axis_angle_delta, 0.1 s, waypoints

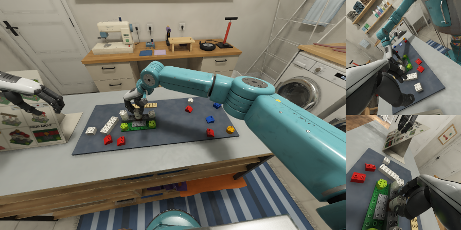R 562 111 936, 1 1 -100, 47 88 1, 24, tips 16 27 124, 24 65 125, 6 66 125. L 492 381 1041, -1 0 -100, -18 98 0, 42, tips 15 -18 124, 24 -75 125, 7 -76 126. Base. Head -7 47. Camera 164 -10 1317, 68 -8 -73, -12 -99 0

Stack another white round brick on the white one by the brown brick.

right position: 0.0 -0.1 -0.7; rotation: -0.78 0.08 -0.62 0.5; gripper: 0.9; thumb: 0.2 2.4 -0.8; index: -0.2 -1.4 -0.4; middle: 0.0 -1.2 -0.5
left position: 0.1 0.0 0.0; rotation: 0.00 -0.07 1.00 0.8; gripper: 4.2; thumb: 0.0 -0.1 0.0; index: 0.0 0.0 0.0; middle: 0.0 0.0 0.0
base: 0.0 -0.1 0.0
head: 0.1 0.0
